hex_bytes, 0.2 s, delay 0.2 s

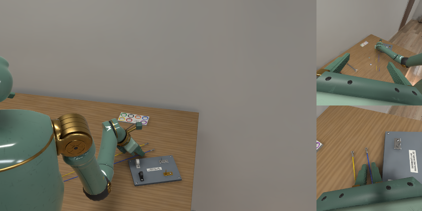R -11 1290 1572, 54 77 33, 53 -1 -85, 14. L -463 844 1362, 67 50 55, 48 28 -83, 110. Base. Camera 1306, 3 56 83, 100 -5 0

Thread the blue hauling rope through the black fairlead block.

808803807800800800E55800800800800800800000800800800
